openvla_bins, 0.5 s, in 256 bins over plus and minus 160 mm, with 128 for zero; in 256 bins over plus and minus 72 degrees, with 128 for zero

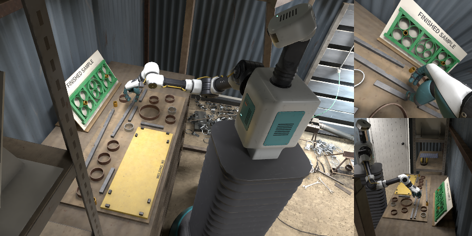R -249 -105 1388, -9 75 66, -96 -23 13, 24, tips 15 27 125, 24 66 125, 6 66 125, -10 40 66, -22 39 59. Base. Camera 959, 9 -75 -66

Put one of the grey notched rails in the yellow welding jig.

131 127 126 128 128 128 63 128 128 128 128 128 128 128 128 128 128 128 128 128 128 128 143 119 130
